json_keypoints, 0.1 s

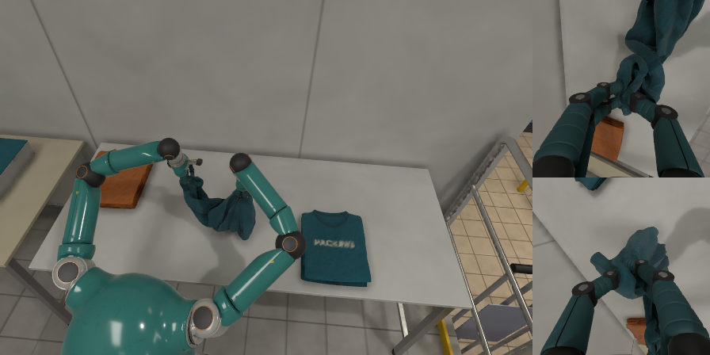R 571 -190 310, 34 -1 -94, -91 25 -33, 0, tips 0 -1 145, 12 10 149, -12 18 143. L 560 56 311, 34 -2 -94, -90 -30 -32, 0, tips 0 8 145, 12 -5 147, -12 -3 146. Base. Camera -233 -464 1332, 65 17 -74, 29 -96 4
{"right": {"points": [530.5, -188.7, 422.6, 579.9, -192.4, 312.9, 561.6, -187.4, 306.3], "thumb": [0.0, -1.0, 145.1], "index": [11.5, 9.8, 149.2], "middle": [-11.5, 18.4, 143.3]}, "left": {"points": [518.4, 57.8, 423.7, 550.6, 52.9, 307.8, 568.5, 59.0, 314.2], "thumb": [0.0, 8.4, 145.1], "index": [11.5, -4.8, 146.6], "middle": [-11.5, -3.2, 146.3]}, "base": [0.0, 0.0, 0.000]}

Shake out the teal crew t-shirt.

{"right": {"points": [520.8, -188.6, 448.9, 576.9, -192.5, 342.4, 558.6, -187.3, 334.6], "thumb": [0.0, 26.4, 124.7], "index": [11.5, -23.0, 131.6], "middle": [-11.5, 11.5, 141.0]}, "left": {"points": [503.1, 65.5, 450.9, 541.3, 61.3, 336.8, 558.9, 67.3, 344.2], "thumb": [0.0, -20.4, 127.2], "index": [11.5, 19.3, 133.1], "middle": [-11.5, 19.1, 133.0]}}
